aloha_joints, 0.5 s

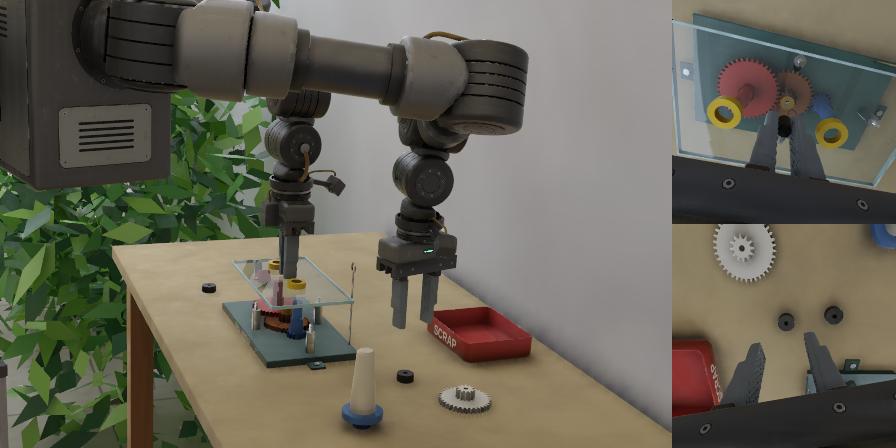R joints 85 33 -108 102 -71 -9 69, 489 -240 102, 0 0 -100, -100 1 0, 40. L joints 89 0 -114 99 -66 -4 -6, 435 18 108, 0 0 -100, -25 -97 0, 13. Torso joints 842. Base. Camera -437 -1348 627, 56 79 -26, 82 -56 5
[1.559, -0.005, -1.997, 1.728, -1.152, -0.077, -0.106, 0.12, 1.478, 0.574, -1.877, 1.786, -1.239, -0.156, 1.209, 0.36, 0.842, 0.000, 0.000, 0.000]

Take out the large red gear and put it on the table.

[1.613, 0.215, -2.031, 1.856, -1.126, -0.082, -0.212, 0.00, 1.597, 0.510, -1.919, 1.865, -1.245, -0.078, 1.371, 0.36, 0.844, 0.000, 0.000, 0.000]
